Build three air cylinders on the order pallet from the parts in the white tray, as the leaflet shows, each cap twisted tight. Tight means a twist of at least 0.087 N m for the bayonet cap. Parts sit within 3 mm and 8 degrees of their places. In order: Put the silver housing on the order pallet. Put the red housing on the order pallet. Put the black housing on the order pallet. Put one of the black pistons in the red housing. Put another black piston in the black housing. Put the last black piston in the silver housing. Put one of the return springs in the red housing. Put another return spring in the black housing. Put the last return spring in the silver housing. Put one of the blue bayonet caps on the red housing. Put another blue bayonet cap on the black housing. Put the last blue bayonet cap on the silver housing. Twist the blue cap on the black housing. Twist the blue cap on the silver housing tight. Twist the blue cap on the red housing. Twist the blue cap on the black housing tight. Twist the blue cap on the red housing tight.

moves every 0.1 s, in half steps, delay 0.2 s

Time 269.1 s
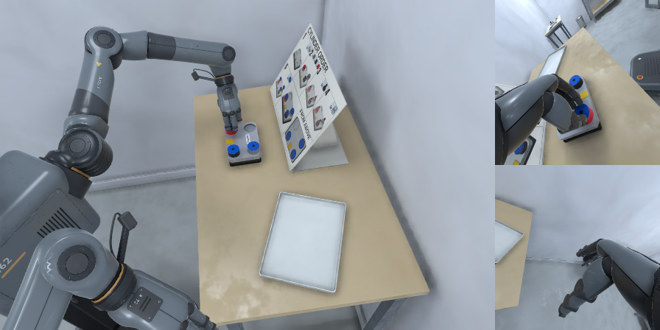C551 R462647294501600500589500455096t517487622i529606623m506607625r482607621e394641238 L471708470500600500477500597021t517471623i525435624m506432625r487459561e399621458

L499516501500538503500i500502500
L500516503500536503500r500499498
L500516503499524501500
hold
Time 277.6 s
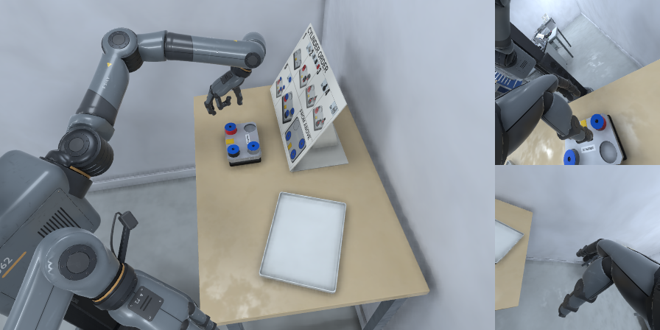C551 R462647294500600500589500455096t517487622i529606623m506607625r482607621e394641238 L470687470500600501595500531075t517499624i528408625m506407625r487460567e412622457

done
